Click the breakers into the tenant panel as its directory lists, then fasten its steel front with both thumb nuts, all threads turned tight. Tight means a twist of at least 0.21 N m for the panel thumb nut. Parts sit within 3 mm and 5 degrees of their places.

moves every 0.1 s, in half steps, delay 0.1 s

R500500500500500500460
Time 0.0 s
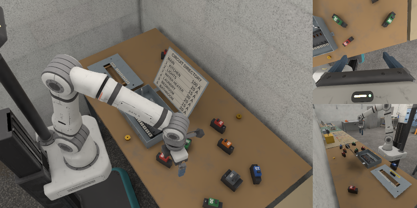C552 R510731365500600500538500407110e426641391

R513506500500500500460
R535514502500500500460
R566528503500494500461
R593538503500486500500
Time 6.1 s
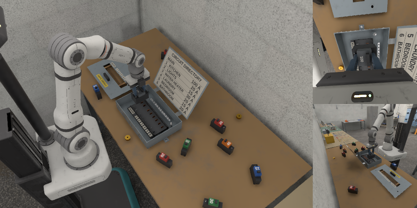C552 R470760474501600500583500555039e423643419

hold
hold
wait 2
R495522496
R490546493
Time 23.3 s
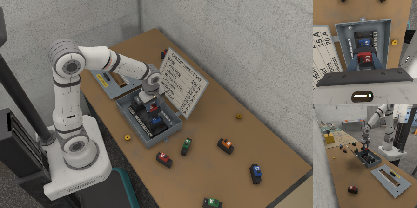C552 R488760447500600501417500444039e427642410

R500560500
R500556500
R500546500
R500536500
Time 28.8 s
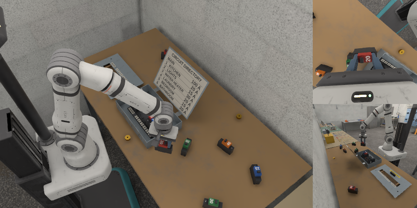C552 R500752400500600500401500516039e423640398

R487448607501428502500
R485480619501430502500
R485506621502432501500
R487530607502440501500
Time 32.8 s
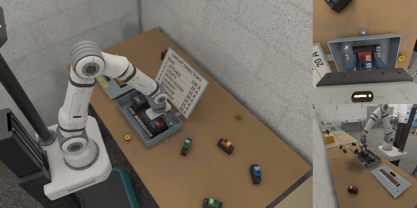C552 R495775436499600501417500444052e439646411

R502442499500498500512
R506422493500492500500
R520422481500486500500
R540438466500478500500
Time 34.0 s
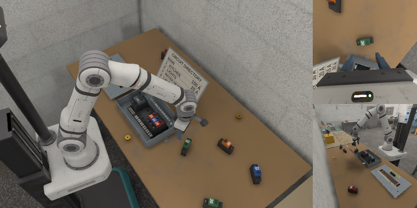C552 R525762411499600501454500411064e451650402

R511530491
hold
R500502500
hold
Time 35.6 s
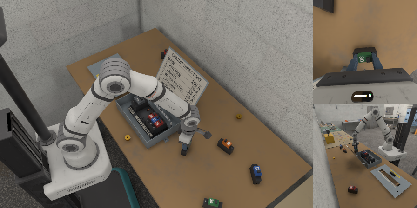C552 R528780410500600500456500410039e461656402

R499442502500486500500
R494416505500458500500
R488408511500430500500
R480410519500414500500
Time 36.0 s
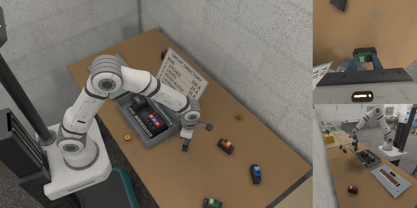C552 R527765411500600500483500401039e452651402

R470416529500410500500
R459428540500410500500
R450442548500410500500
R442456555500408500500
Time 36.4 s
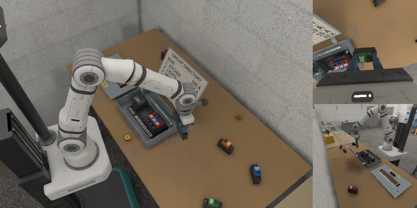C552 R519750419500600500547500412039e439645403

R438468559499408502500
R437480563499410502500
R437488564500410500500
R435496564500410500500
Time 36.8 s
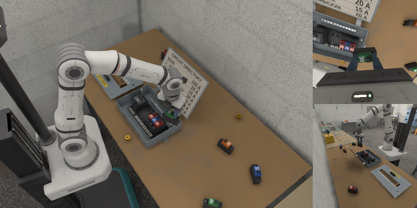C552 R505745432500600500592500460039e428642405

R433502563500410500500
R435510564501410502500
R437516563501412502500
R443528556502420501500
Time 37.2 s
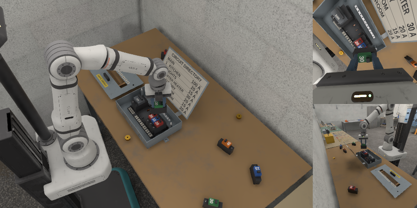C552 R491747445500600500597501524039e421640407

R451536546502432501500
R468540530500458500500
R485538514500480500500
R494524505
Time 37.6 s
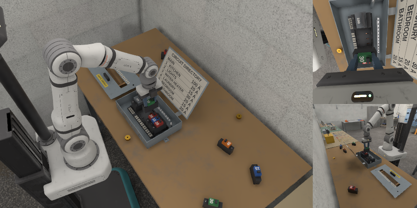C552 R484755452500600500583500555039e422641409

hold
R500498500
hold
hold
hold
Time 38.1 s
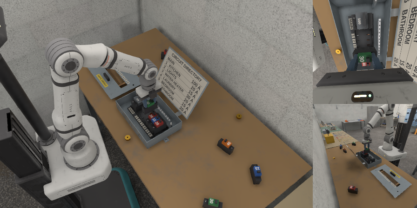C552 R484756452500600500583500556039e423641410

hold
R500510500
R500526500
R498544499
R500556500
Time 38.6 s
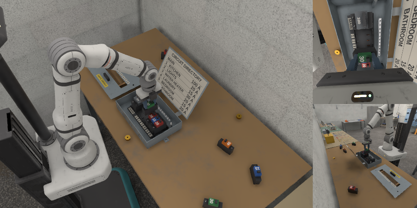C552 R484761452500600500583500556039e426642412

R500560500
R500556500
R498546499
R500538500
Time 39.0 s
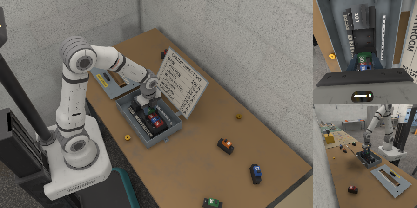C552 R484773452500600500583500555039e433645417

R500538500
R500538500
R502522501
R502510501
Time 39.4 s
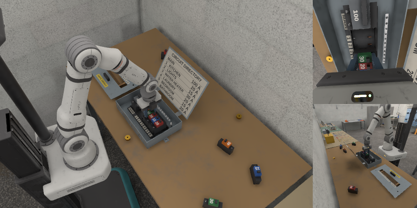C552 R484776452500600500583500556039e436646419

R502502501
R502494501
R502492501
hold
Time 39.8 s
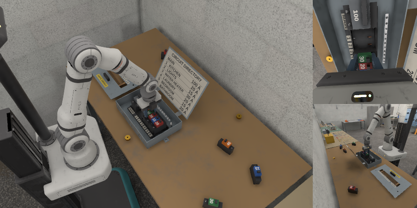C552 R484776452500600500583500556039e435646418

hold
R502492501500500500513
hold
R500494500
hold
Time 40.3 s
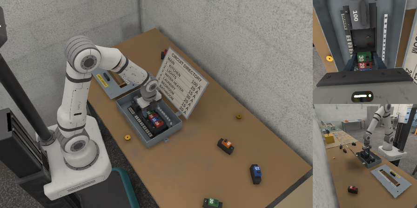C552 R484775452500600500583500556052e435645418

R500490500
R500470500
R500446500500500500512
R498430499
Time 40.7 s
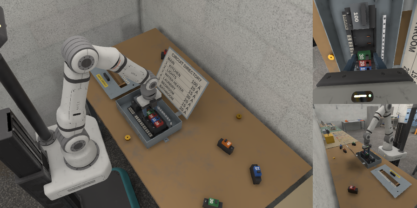C552 R484769452500600500583500556052e431644415

R498432499
R500452500
R500482500
R502514501
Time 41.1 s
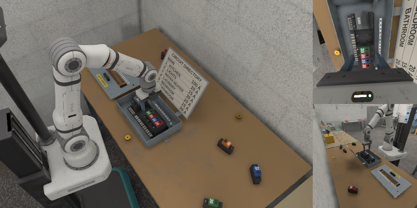C552 R484759452500600500583500556064e425641411

R500524500
R500516500
hold
hold
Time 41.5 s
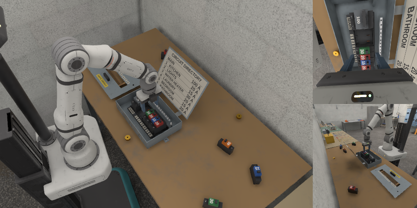C552 R484762452500600500583500556064e426642412

hold
R500496500
R500484500e500484500
R500468500e500468500
R500454500e498456499
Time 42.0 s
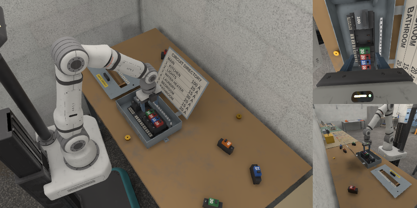C552 R484760452500600500583500556064e426639412

R500446500e495454496
R500448500e495454496
R500456500e498458499
R500462500e502460501
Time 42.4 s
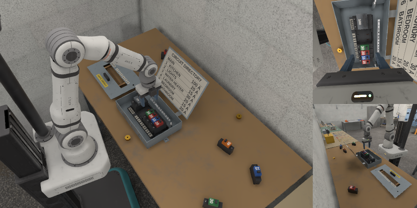C552 R484749452500600500583500556064e425629412

R500460500e502460501
R500458500e500458500
R500458500e500458500
R500466500e505460504
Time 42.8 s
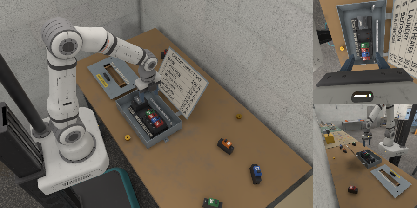C552 R484741452500600500583500556064e425621412

R500480500e509468505
hold
hold
hold
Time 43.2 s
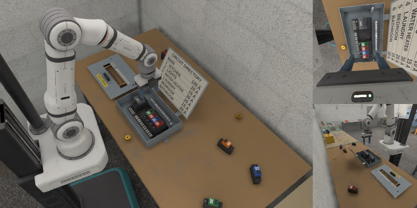C552 R484737452500600500583500556064e427617412

hold
hold
B499500504
B496500516
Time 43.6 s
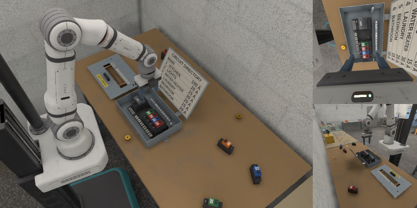C552 R484737452500600500583500556064e426617412

B492500535
B488500556
R498498501 B485500574
B483500586
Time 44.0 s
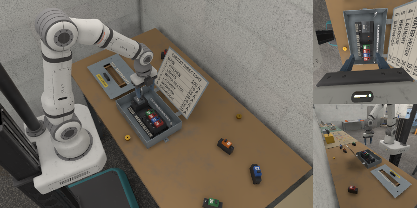C552 R476737456500600500579500561064e420617413

R498500501 B483501593
B486502592
B488502585
B491501570
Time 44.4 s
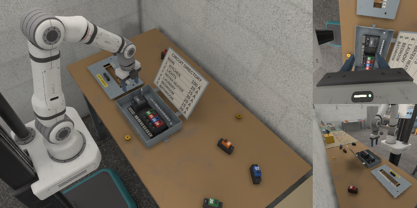C552 R457737467500600500567500574064e410617415

B496502549
R502500501 B500502533
R503502503 B503502526
B505501529
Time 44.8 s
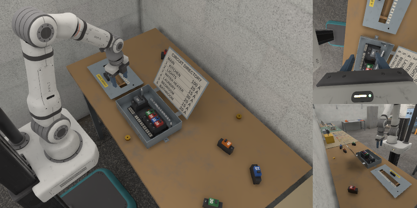C552 R448737474500600500560501580064e408617417

B509502537
R499500502 B512503546
B514503555
B517503563
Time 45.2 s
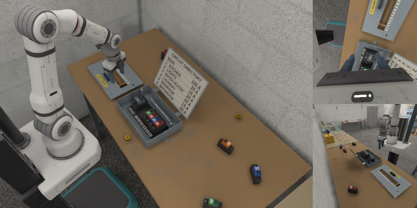C552 R443737482500600500552500585064e408617423

B520504571
B522505578
B524505585
R499498498 B526507588
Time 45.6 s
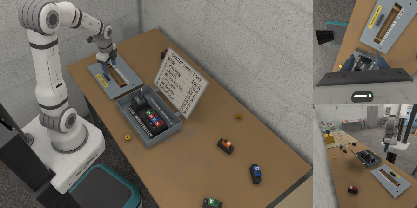C552 R430737498500600500535501594064e406617433

B528509587
B526507589
B527509591
B530514584
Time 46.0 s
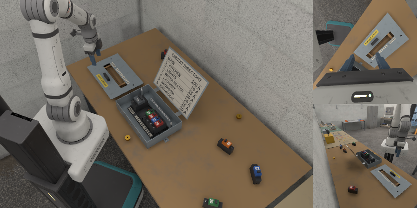C552 R409737513500600500511500599064e402617446

B529513584
B526510582
B527515573
B526517566
